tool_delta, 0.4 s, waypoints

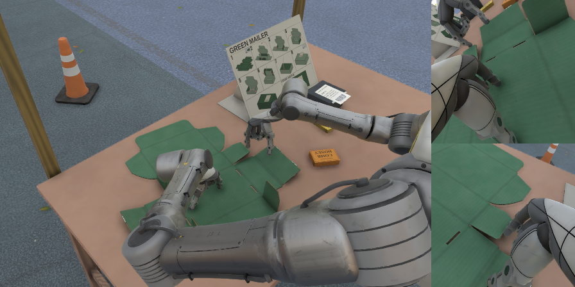R 143 887 958, -5 93 -38, -70 24 68, 49, tips 11 6 134, 14 94 136, 6 47 80, -11 43 72. L -24 923 777, 0 100 1, -67 1 -74, 70, tips 9 8 134, 16 -109 135, 7 -47 81, -11 -43 71. Base. Camera 938, 0 67 74, 100 0 0

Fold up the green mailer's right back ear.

R550501476501501498502t500500500i507506500m500500500r500499500 L501503512497501500485t502489502i499513503m500500500r500500500 B500500501
